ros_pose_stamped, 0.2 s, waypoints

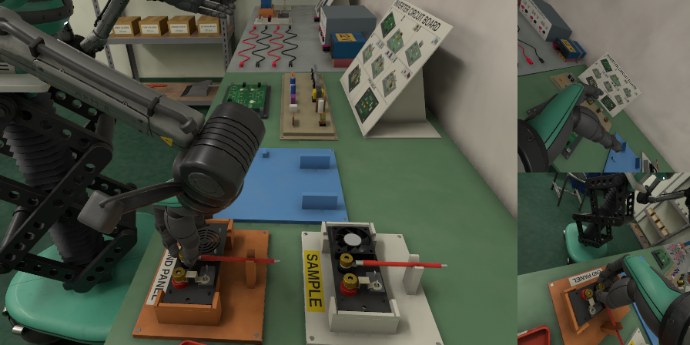R 289 -580 57, 0 0 -100, -35 94 0, 11, tips 15 33 124, 24 59 126, 6 60 125, -10 41 66, -22 39 59. L 448 10 268, 41 -89 -21, -88 -45 13, 96, tips 15 12 123, 21 -106 124, 4 -106 125, -13 -107 122, -28 -104 102. Camera 301 -926 399, 21 80 -56, 96 -27 -3
right_pose: {position: {x: 0.2887, y: -0.5804, z: 0.0569}, orientation: {x: -0.176, y: 0.984, z: 0.002, w: 0.001}}
right_gripper: {position: 0.0113}
right_thumb: {thumb_x: 0.0153, thumb_y: 0.0332, thumb_z: 0.1241}
right_index: {index_x: 0.0237, index_y: 0.0591, index_z: 0.1256}
right_middle: {middle_x: 0.0064, middle_y: 0.0598, middle_z: 0.1251}
right_ring: {ring_x: -0.0096, ring_y: 0.0406, ring_z: 0.0657}
right_little: {little_x: -0.0215, little_y: 0.0394, little_z: 0.0592}
left_pose: {position: {x: 0.4475, y: 0.0101, z: 0.2677}, orientation: {x: 0.684, y: -0.372, z: 0.505, w: 0.372}}
left_gripper: {position: 0.0960}
left_thumb: {thumb_x: 0.0150, thumb_y: 0.0120, thumb_z: 0.1231}
left_index: {index_x: 0.0211, index_y: -0.1056, index_z: 0.1242}
left_middle: {middle_x: 0.0040, middle_y: -0.1062, middle_z: 0.1253}
left_ring: {ring_x: -0.0126, ring_y: -0.1069, ring_z: 0.1215}
left_little: {little_x: -0.0281, little_y: -0.1044, little_z: 0.1022}

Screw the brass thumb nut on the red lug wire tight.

right_pose: {position: {x: 0.2888, y: -0.5801, z: 0.0571}, orientation: {x: -0.176, y: 0.984, z: 0.002, w: 0.001}}
right_gripper: {position: 0.0000}
right_thumb: {thumb_x: 0.0153, thumb_y: 0.0371, thumb_z: 0.1228}
right_index: {index_x: 0.0237, index_y: 0.0553, index_z: 0.1255}
right_middle: {middle_x: 0.0065, middle_y: 0.0550, middle_z: 0.1244}
right_ring: {ring_x: -0.0098, ring_y: 0.0403, ring_z: 0.0650}
right_little: {little_x: -0.0213, little_y: 0.0394, little_z: 0.0589}
left_pose: {position: {x: 0.4477, y: 0.0101, z: 0.2677}, orientation: {x: 0.684, y: -0.372, z: 0.505, w: 0.372}}
